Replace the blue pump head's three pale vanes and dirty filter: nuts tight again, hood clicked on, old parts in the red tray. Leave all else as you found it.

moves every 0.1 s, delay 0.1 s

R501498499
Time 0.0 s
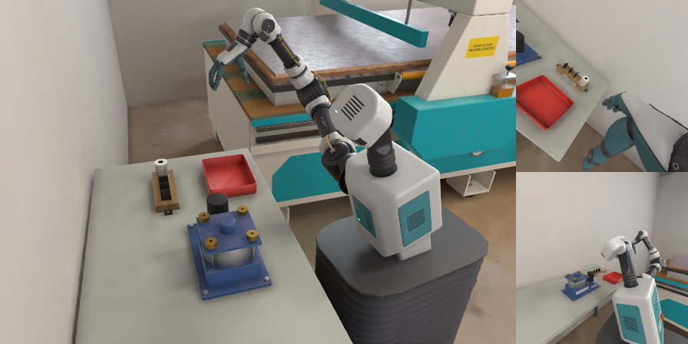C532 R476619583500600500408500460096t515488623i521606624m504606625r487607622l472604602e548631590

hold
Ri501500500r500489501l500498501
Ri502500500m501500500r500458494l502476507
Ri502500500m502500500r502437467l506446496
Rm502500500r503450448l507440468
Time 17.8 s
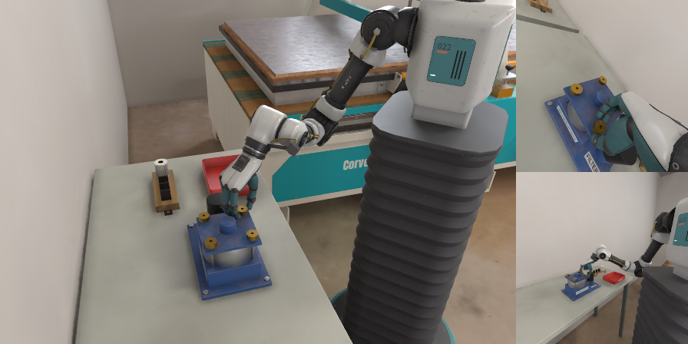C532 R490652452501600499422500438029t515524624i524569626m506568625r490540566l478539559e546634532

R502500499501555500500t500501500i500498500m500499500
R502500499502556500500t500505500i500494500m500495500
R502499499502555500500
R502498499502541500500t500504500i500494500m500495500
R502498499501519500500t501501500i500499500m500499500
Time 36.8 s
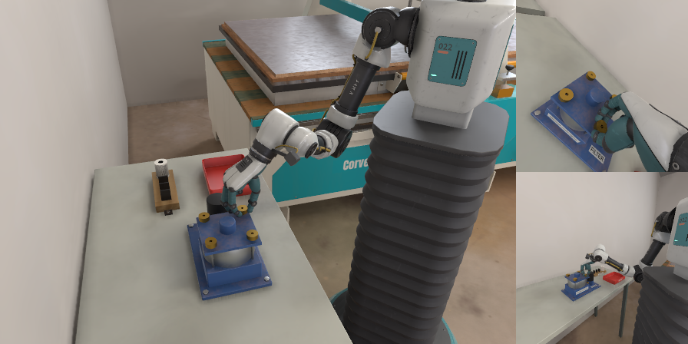C532 R490652451500600500420500440016t519530624i523560624m507562625r491540561l479539555e550636527

R500498500500449500500t498531487i498487495m499486494r499500497l500500498
R500498500500449500500
R500498500499450499500r500501497l500501498
R499498499499451499500
R499498499500452500500
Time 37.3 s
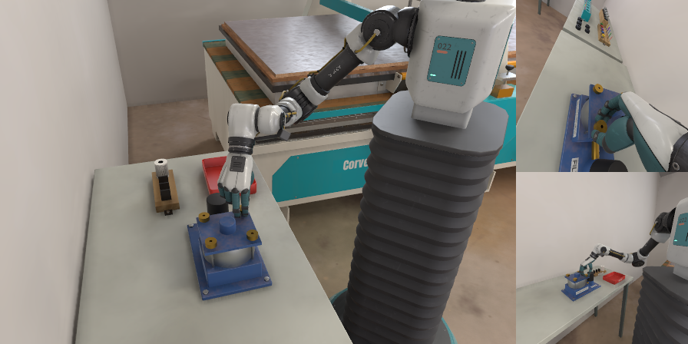C532 R490652452500600501501501400016t518530624i523560625m507563625r490541557l479540552e527619543

R498498498500451500500
R498498498500449500500t497530487r499501499l500501499
R498498498499447499500t498529488i498488496
R499498497499458499500t498514495i499494498m499493497
Rt500499500i499500500m500499500r501499501l500499501
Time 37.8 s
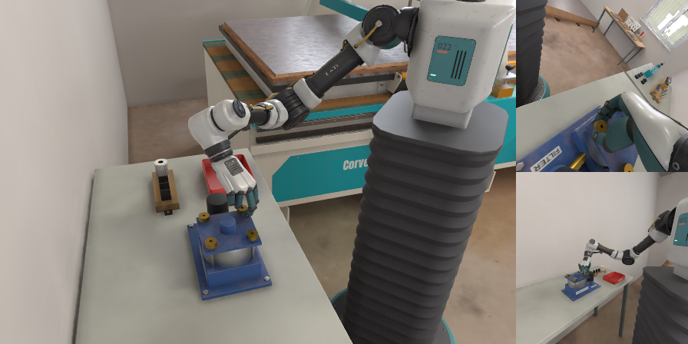C532 R490652452500600500574500433016t519530624i524560625m507563625r490542556l478541551e522617526

R500498497500510500500t499497500i500502500m500502500
R499498498500536500500t498496500i500504500m500505500
R500498500500548500500t497497500i500505500m500506500r500499502l501500502
R501498500500550500500t496497500i500505500r500498503l501498503
R502498500500549500500t497499500i500504500r499500505l500499505
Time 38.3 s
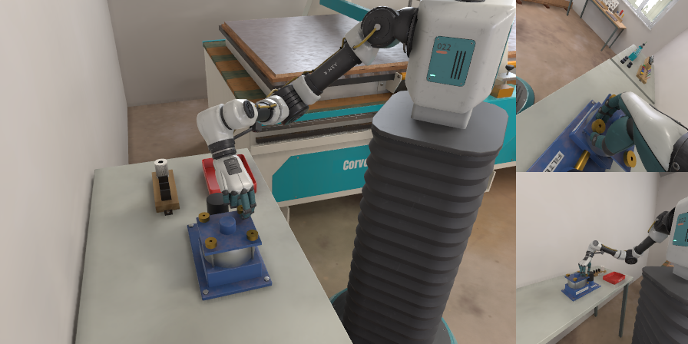C532 R489652452500600500539500408027t518525624i524566625m507568625r491540558l479540553e523617534

R502498499500548500500i500502500r499500504
R502499499500549501500m499500500l500500502
R501499499500550501500r500500502l501500502
R501499499500550500500r500500502
R500500499500551500500r500500502
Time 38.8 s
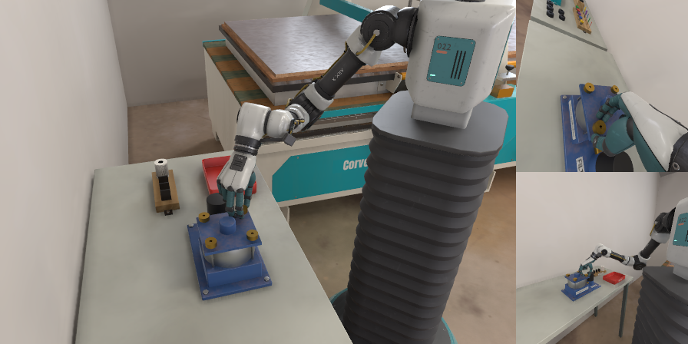C532 R490651452500600499443500418030t515524624i524569625m506569625r490540564l479539558e541630537

R500500499501551500500r500500502l500500501
R501500500502553500500
R502500499502555500500m500499500
R502500499502556500500t500509500i500496500m500495500
R502499499501555499500
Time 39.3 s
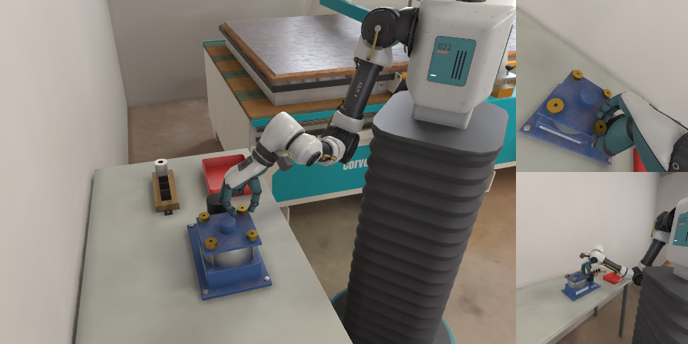C532 R490651452500600499400500493029t515525624i524569625m506569625r490540566l479539559e559639513

R502498499501541500500t500504500i500496500m500495500
R501498499502520500500t501497500i500496500m500499500
Ri500496500
R502499500t502509498i499498499m500495498
Rt502523493i499493497m500489495r500501498l500501498
